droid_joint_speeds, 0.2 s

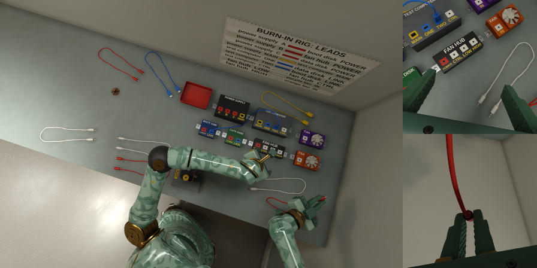R joints 150 18 -123 101 -150 85 85, 683 -126 272, 92 -23 -33, 27 96 7, 11. L joints 143 28 -111 89 123 -78 63, 641 114 217, 50 -13 -86, -30 -95 -3, 90. Torso joints 192. Base. Camera 391 218 1272, 13 13 -98, 74 -67 1

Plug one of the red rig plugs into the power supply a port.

[0.11, 0.17, 0.17, 0.05, -0.07, -0.30, -0.17, 1.00, -0.39, -0.27, 0.22, -0.10, -0.04, 0.16, -0.47, 0.18, 0.000, 0.000, 0.000, 0.00]
